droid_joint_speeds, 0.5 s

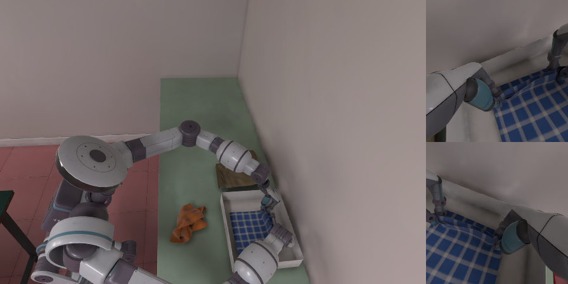R joints 106 30 -71 72 71 -72 46, 915 -97 45, -30 27 -91, 95 1 -31, 0, tips 17 48 153, 30 64 155, 6 66 156. L joints 120 31 -96 72 86 -60 49, 913 92 43, -30 -25 -92, -95 0 31, 0, tips 19 -46 155, 29 -63 155, 6 -63 154. Torso joints 348. Base. Camera 442 -721 1371, 13 72 -69, 99 -12 6

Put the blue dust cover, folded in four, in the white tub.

[-0.02, 0.03, 0.00, 0.07, -0.07, 0.07, 0.04, 0.94, 0.001, -0.016, 0.002, 0.002, 0.017, 0.001, -0.001, 0.013, 0.001, 0.00, 0.03, -0.01, 0.07, -0.09, 0.07, 0.06, 1.00, 0.002, 0.012, 0.000, 0.004, -0.019, -0.002, 0.000, -0.011, 0.001, 0.000, 0.000, 0.000, 0.000]
